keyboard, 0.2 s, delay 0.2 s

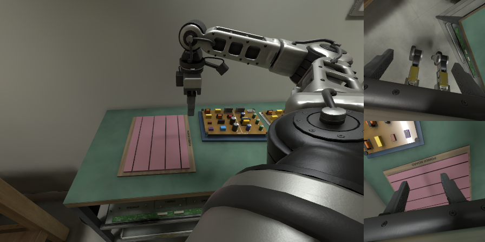R 28 294 433, 0 100 0, 0 0 -100, 59. L -339 253 51, 0 100 0, 64 0 77, 110. Base. Head -50 40. Camera 1275, 0 64 77, 100 0 0

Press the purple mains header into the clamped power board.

-
